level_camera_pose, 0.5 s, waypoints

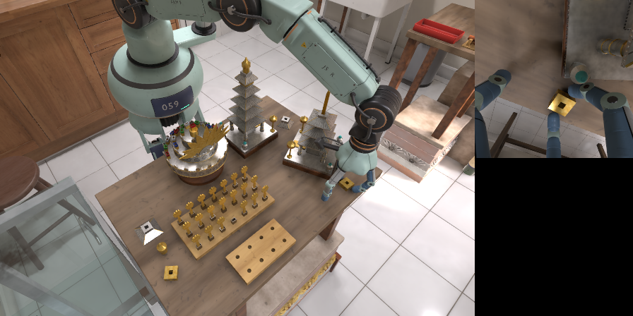R 263 637 449, -3 100 -2, 82 4 57, 71, tips 0 -70 146, 26 15 147, -26 15 147. Base. Camera 655, -2 76 65, 100 3 0
R566659362497600498582504557071t500500500i500500500m500500500 B500500500

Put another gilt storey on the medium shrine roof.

R566659362497600498582504557047i491495500m509495500
